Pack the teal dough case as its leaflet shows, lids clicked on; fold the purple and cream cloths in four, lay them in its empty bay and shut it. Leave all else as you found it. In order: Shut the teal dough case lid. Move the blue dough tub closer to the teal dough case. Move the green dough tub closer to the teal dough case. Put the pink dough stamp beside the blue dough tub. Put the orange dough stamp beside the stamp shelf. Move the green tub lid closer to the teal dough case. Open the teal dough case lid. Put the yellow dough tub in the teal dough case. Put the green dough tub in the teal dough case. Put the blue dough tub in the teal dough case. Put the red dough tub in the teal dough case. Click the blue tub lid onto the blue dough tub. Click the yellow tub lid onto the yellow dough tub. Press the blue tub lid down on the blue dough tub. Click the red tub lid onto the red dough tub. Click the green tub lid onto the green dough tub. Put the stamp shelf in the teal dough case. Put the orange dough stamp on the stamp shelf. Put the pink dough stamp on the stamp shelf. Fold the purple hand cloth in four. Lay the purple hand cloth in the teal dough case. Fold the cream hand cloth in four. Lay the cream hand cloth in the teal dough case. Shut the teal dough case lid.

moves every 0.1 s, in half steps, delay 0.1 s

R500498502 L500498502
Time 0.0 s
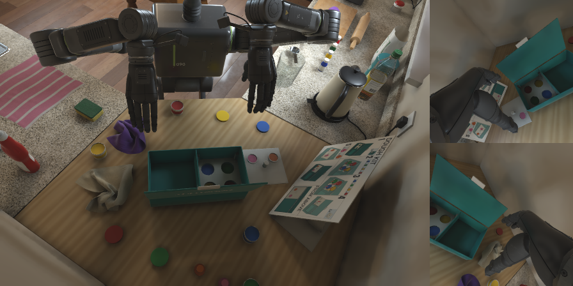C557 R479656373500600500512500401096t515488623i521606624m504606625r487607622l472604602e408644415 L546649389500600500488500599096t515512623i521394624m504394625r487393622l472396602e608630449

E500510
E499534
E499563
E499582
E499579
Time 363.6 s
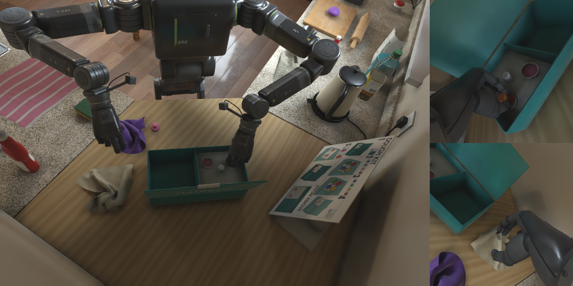C557 R449700374500600500538500407040t515520624i524574625m506575625r490540566l479539560e374652441 L547723375501600501531499595010t514467624i524443626m506442625r490460564l479461558e618654443

L500494504493500493500t502493498r500500497l501499498
L498494504487500488500l501499498
L497496506484500486500t502492498i498506498r500500497l500500498
L497496506484500486500e495496493
L499498506487500488500r500499498l500499498
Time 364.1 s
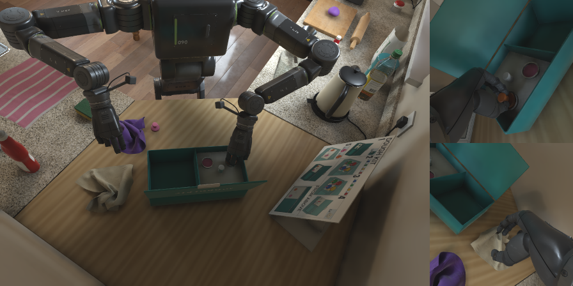C557 R449700374500600500538500407040t515520624i524574625m506575625r490540566l479539560e374652441 L547722375508599492531505595010t514468624i524444626m507443625r490460560l479460554e617655442

L500496504491500491500
hold
Lt502492498r500499499
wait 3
L502500502
hold
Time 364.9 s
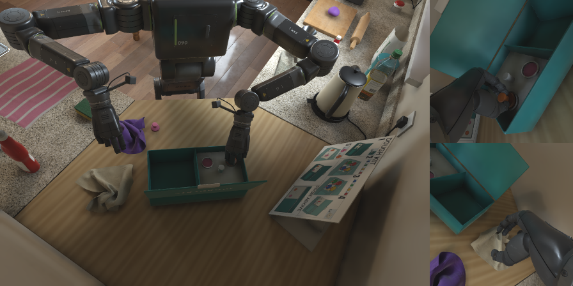C557 R449700374500600500538500407040t515520624i524574625m506575625r490540566l479539560e374653441 L546721376513598487531508595010t515468624i524444626m507443625r490458558l479459553e616654441

hold
hold
L502500502
L502504502
hold
L502504502
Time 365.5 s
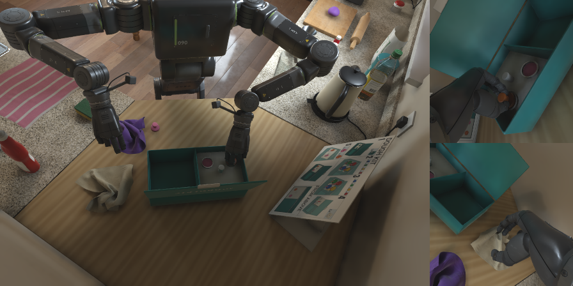C557 R449700374500600500538500407040t515520624i524574625m506575625r490540566l479539560e374653441 L546722376513598487531508595010t515468624i524444626m507443625r490458558l479459553e616655441

L502504502
L502504502
hold
Lt503492498r499499499l500500499
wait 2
Lt502496499i499503499m500501499
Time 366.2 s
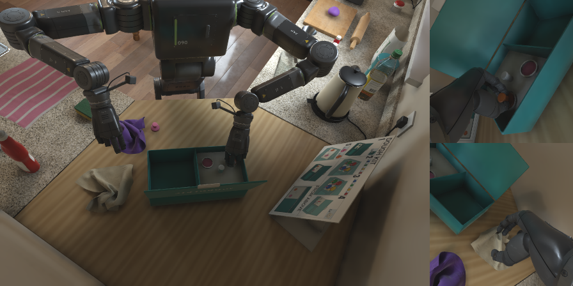C557 R449700374500600500538500407040t515520624i524574625m506575625r490540566l479539560e374653441 L546723376513598487531508595010t515468624i524444626m507443625r490458557l478459552e616655441

L502500504t499500500i500501500m500501500r501500500l500500501
Lt500501500i500499500m500499500
Lt500502500i500498500m500498500
L502498502t500502500i500497500m500497500
Lt500503500i500497500m500497500
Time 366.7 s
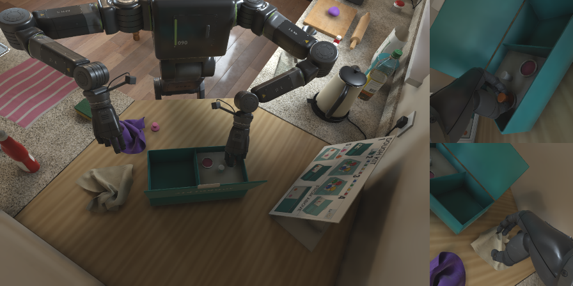C557 R449700374500600500538500407040t515520624i524574625m506575625r490540566l479539560e374653441 L546723376513598487531508595013t514470625i524442626m507441625r491458557l478459553e616655441

Lt500507500i500489499m500492500r500502503l501501502
Lt501510500i499487499m500488500r499502505l501502503
Lt501507500r499501503l500501502
Lt501503500i500495500r500500502l500500502
Lr500500502l500500502
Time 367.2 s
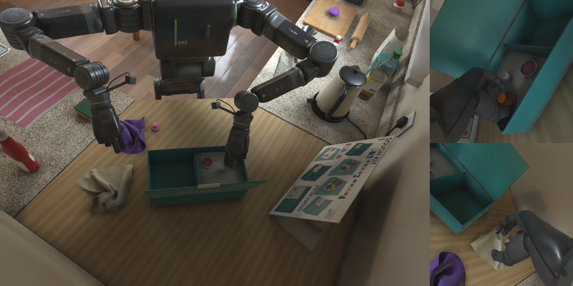C557 R449700374500600500538500407040t515520624i524574625m506575625r490540566l479539560e374653441 L546723376513598487531508595036t515479625i523428625m507428625r490459561l478461555e616655441

hold
Lr500500502l500500502
L502496502r500500502
L502492502r500500502l500500502
L502484502r500500502
L502478502l501500501
L502470502
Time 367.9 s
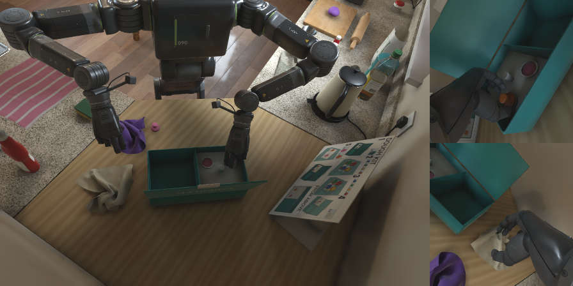C557 R449700374500600500538500407040t515520624i524574625m506575625r490540566l479539560e374653441 L546722376513598487531508595037t515479625i524427625m507427625r490459566l478461559e616655441

L502464504
L497454508
L490446513
L473452525504504502500e496468498
L449468540507510505500e487476488
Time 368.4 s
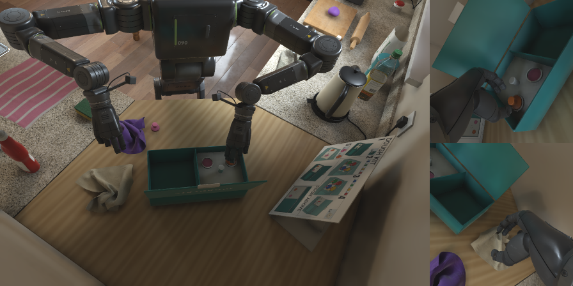C557 R449700374500600500538500407040t515520624i524574625m506575625r490540566l479539560e374653441 L545712377513598487531508595037t515479625i524427625m507427625r490459566l479461560e617650442

L431488554509516507500e480488481
L422496561511516509500e475498477
L420500563511516509500e473500475
L420498561511516509500
L420500561511518509500
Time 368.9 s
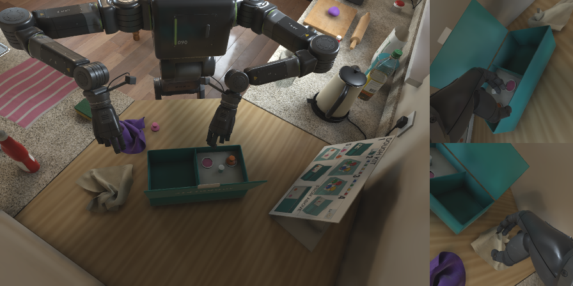C557 R449700374500600500538500407040t515520624i524574625m506575625r490540566l479539560e374652441 L528710390506600494542503591037t515479625i524427625m507427625r490459566l479461560e612647438

L420504559511518509500
L417508556509516507500
L415514552505514505500
L413518550502512502500e429512455
L414522548500512502500
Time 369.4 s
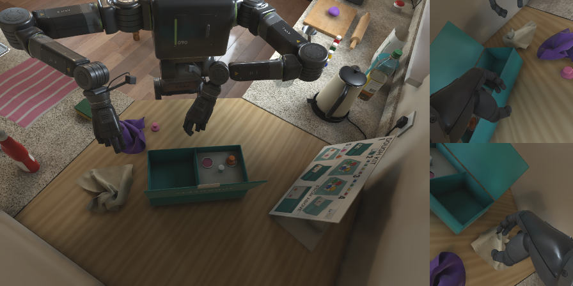C557 R449700374500600500538500407040t515520624i524574625m506575625r490540566l479539560e374652441 L508712403500600501553499585037t515479625i524427625m507427625r490459566l479461560e602650430

L414522546500512500500
L412524544500512500500
L412524544500512500500
L414526544498512502500
L421528541500512502500e416522480
